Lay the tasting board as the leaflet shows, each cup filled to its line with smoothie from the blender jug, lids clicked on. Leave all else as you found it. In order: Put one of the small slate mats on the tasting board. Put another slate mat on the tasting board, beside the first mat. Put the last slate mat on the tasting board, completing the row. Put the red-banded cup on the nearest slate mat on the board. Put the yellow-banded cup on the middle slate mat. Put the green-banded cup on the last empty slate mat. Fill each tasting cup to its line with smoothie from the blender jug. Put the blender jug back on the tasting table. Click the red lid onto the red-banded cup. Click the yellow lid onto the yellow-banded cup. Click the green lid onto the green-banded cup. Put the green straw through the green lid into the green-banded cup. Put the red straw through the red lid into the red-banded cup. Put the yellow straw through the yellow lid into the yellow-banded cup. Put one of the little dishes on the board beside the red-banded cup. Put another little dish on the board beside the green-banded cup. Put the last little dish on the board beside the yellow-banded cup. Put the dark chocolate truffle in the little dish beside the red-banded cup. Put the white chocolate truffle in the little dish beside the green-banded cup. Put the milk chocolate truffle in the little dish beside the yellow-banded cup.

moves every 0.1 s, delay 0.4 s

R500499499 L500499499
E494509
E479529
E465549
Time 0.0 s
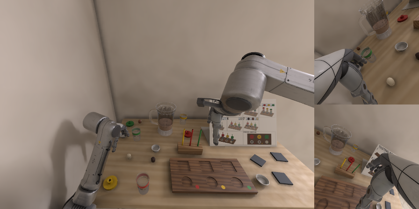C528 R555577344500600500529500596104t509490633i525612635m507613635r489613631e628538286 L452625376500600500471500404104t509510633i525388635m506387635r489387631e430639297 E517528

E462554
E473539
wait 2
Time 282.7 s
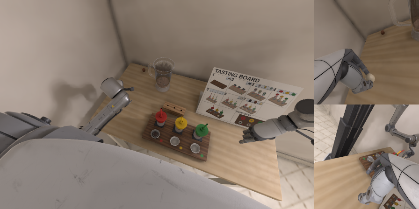C558 R612646293500600500401500483040t512512634i516590636m507547580r489544571e655537240 L450657368500600501523501403009t516468634i517433636m507453570r489455562e406632274 E521558

L548481480500518499500t501488497e512499516
L545479475500518499500t501488497e511499514
L542477472500518499500t501488497
L541476471499519499500
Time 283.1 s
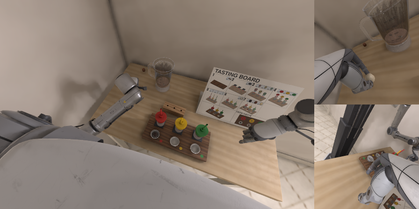C558 R612646292500600500401500483040t512512634i516590636m507547580r489544571e655537239 L471656372499600500500500400009t516468634i517433636m507452568r489453560e413633284 E521558

L540476470499520499500
L540476470499520499500
L540475470499519499500
L539476470499519500500
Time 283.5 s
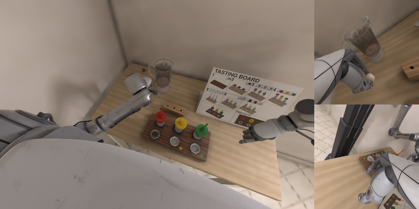C558 R612646292500600500401500483040t512512634i516590636m507547580r489544571e655537240 L491648363499600501474501403009t516468634i517432636m507452568r489453560e418632291 E521558

L539476470499519500500
L539476471499519499500
L539476471499519499500
L539476470499520499500
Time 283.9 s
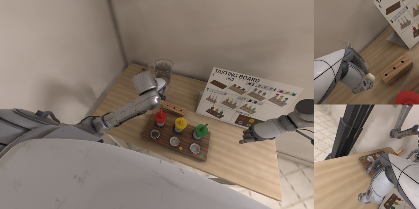C558 R612646292500600500401500483040t512512634i516590636m507547580r489544571e655537240 L508638351500600501448500415009t516468634i517432636m507452568r489453560e426632298 E521558

L539476470499520499500
L539476470500519499500
L539477468500519500500
L540480466499519500500e535482524
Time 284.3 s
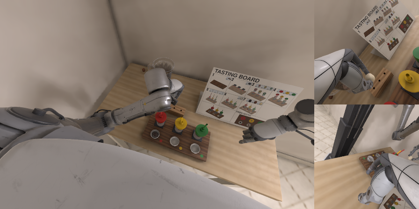C558 R612646292500600500401500483040t512512634i516590636m507547580r489544571e655537240 L525628339500600501426500432009t516467634i517432636m507452568r489453560e438630306 E521558

L539486464499519499500e528477528
L535495461499519499500e521476526
L531504457499519499500e516477522
L523517457499518499500e508486513
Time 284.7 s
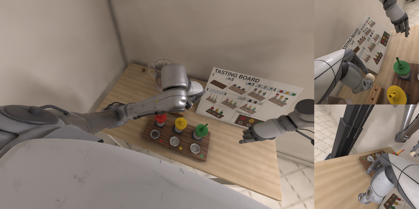C558 R612646292500600500401500483040t512512634i516590636m507547580r489544571e654537240 L542619326499600501410500456009t516467634i517432636m507452568r489453560e454626314 E521558

L515529459498517499500
L505539464498517499500
L497546470499517499500
L489549477499516498500
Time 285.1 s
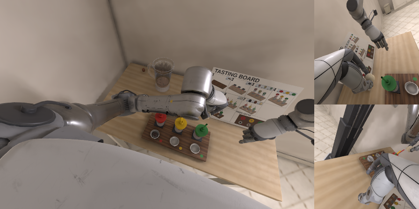C558 R611646292500600500401500483040t512512634i516590636m507547580r489544571e654537239 L558617310499600501402499482009t516467634i517432636m507452568r489453560e464616325 E521558

L484551482499515499500
L482549487499514499500
L482545491499513499500
L484536493499510499500
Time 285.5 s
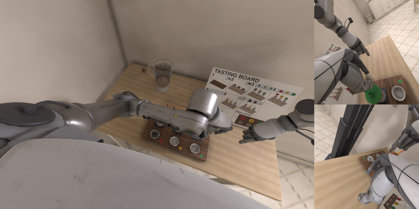C558 R611646292500600500401500483040t512512634i516590636m507547580r489544571e654537240 L562632295499600501400499507009t516467634i517432636m507452568r489453560e462618323 E521558

L487526495499507500500
L492514497
L496505499
hold
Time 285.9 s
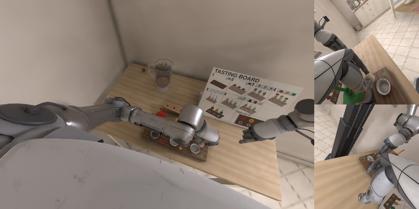C558 R611646292500600500401500483040t512512634i516590636m507547580r489544571e654537240 L556652290500600501404500528009t516467634i517432636m507452568r489453560e450622319 E521558

hold
L499507500
L500515500
L500517499
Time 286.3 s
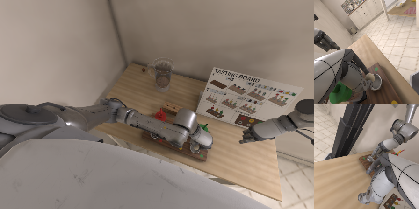C558 R611646292500600500401500483040t512512634i516590636m507547580r489544571e654537240 L553660288500600500406500534009t516467634i517432636m507452568r489453560e446623318 E521558

L499514499
L499509500
hold
hold
